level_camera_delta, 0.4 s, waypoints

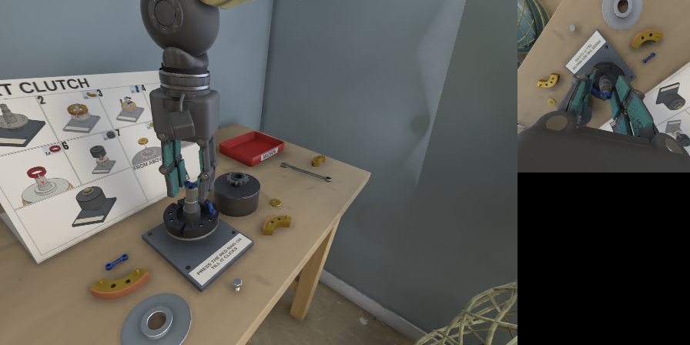R -90 223 334, 0 100 0, -99 0 12, 36. Camera 375, 5 50 86, 100 -10 0

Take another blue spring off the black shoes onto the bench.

R566514622500500500497
